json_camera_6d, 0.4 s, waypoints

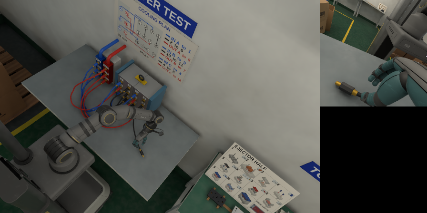R -122 235 1411, -12 72 69, -84 30 -45, 24, tips 12 21 104, 17 58 105, 4 58 105. Base. Camera 1392, 19 -50 -84
{"arm": {"position": [-0.122, 0.235, 1.411], "rotation": [0.528, 0.630, -0.569, -0.841, 0.297, -0.452], "gripper": 0.024, "thumb": [0.012, 0.021, 0.104], "index": [0.017, 0.058, 0.105], "middle": [0.004, 0.058, 0.105]}, "base": [0.000, 0.000, 0.000]}

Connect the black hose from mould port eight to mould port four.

{"arm": {"position": [-0.116, 0.267, 1.425], "rotation": [0.545, 0.711, -0.444, -0.818, 0.335, -0.467], "gripper": 0.025, "thumb": [0.013, 0.021, 0.104], "index": [0.017, 0.058, 0.105], "middle": [0.004, 0.058, 0.106]}, "base": [0.000, 0.000, 0.000]}
